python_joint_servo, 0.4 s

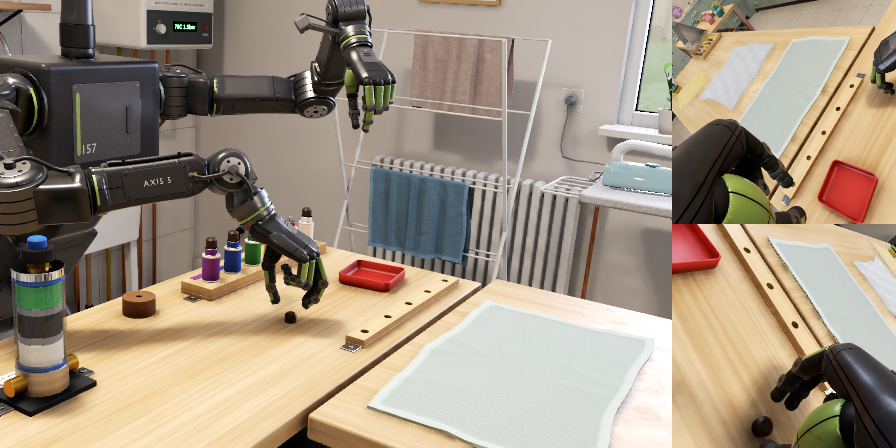R joints 73 30 -73 89 58 -64 28, 580 -66 42, 0 -1 -100, 86 50 0, 33, tips 15 22 125, 24 70 126, 6 71 126, -10 40 66, -21 39 59. L joints 90 48 -52 95 82 -93 16, 520 221 283, 0 0 -100, -88 47 0, 8, tips 15 -30 125, 16 -64 126, 6 -43 74, -10 -40 66, -21 -39 59. Torso joints 388. Base. Camera 1220 -1014 476, -50 83 -26, 85 53 6
right.servo_j([1.271, 0.522, -1.283, 1.547, 1.007, -1.117, 0.493])
right.gripper.move(0.033)
right.move_thumb(0.015, 0.022, 0.125)
right.move_index(0.024, 0.070, 0.126)
right.move_middle(0.006, 0.071, 0.126)
right.move_ring(-0.010, 0.040, 0.066)
right.move_little(-0.021, 0.039, 0.059)
left.servo_j([1.570, 0.831, -0.904, 1.659, 1.424, -1.616, 0.280])
left.gripper.move(0.008)
left.move_thumb(0.015, -0.030, 0.125)
left.move_index(0.016, -0.064, 0.126)
left.move_middle(0.006, -0.043, 0.074)
left.move_ring(-0.010, -0.040, 0.066)
left.move_little(-0.021, -0.039, 0.059)
torso.move(0.388)
base.move(0.000, 0.000, 0.000)

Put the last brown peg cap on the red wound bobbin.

right.servo_j([1.230, 0.521, -1.294, 1.536, 0.974, -1.078, 0.493])
right.gripper.move(0.016)
right.move_thumb(0.015, 0.031, 0.125)
right.move_index(0.024, 0.059, 0.126)
right.move_middle(0.006, 0.062, 0.126)
right.move_little(-0.021, 0.039, 0.060)
left.move_index(0.015, -0.064, 0.126)
